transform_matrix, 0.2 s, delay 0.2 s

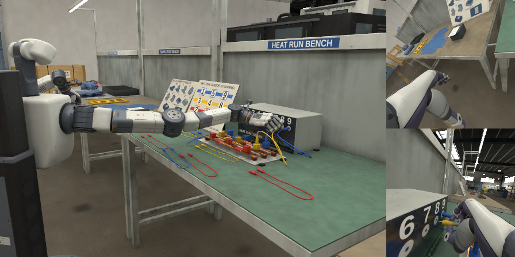R 366 -994 924, 9 -74 -67, -64 -56 53, 1, tips 17 34 107, 19 56 108, 7 44 67, -10 42 59, -21 40 54. L 582 128 944, 0 0 -100, -100 0 0, 96, tips 15 12 123, 21 -106 124, 4 -106 125, -13 -107 122, -28 -104 102. Base. Camera -1006 -824 1252, 96 16 -23, 16 -99 0
right matrix: 0.763 -0.640 0.086 0.366 -0.384 -0.557 -0.737 -0.994 0.519 0.529 -0.671 0.924; gripper: 0.001; thumb: 0.017 0.034 0.107; index: 0.019 0.056 0.108; middle: 0.007 0.044 0.067; ring: -0.010 0.042 0.059; little: -0.021 0.040 0.054
left matrix: 0.001 -1.000 0.000 0.582 -1.000 -0.001 0.000 0.128 0.000 0.000 -1.000 0.944; gripper: 0.096; thumb: 0.015 0.012 0.123; index: 0.021 -0.106 0.124; middle: 0.004 -0.106 0.125; ring: -0.013 -0.107 0.122; little: -0.028 -0.104 0.102
base: 0.000 0.000 0.000

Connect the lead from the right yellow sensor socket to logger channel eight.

right matrix: 0.763 -0.641 0.086 0.369 -0.384 -0.556 -0.737 -0.992 0.520 0.529 -0.671 0.926; thumb: 0.017 0.037 0.105; index: 0.019 0.053 0.106
